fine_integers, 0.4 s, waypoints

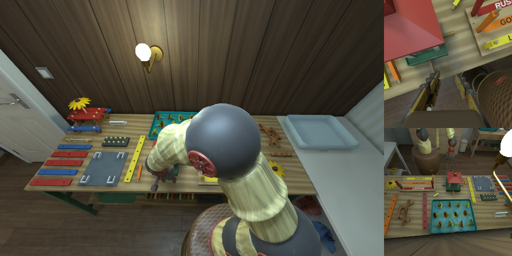R 398 166 138, 13 -12 -98, -63 -78 1, 44. Base. Camera 49 166 925, 63 -24 -74, -35 -94 0
39818,16566,13756,28868,-10202,2526,4432,0,0,0

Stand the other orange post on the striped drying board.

48355,29533,11461,29221,-6576,6009,4367,-3,-10,-1
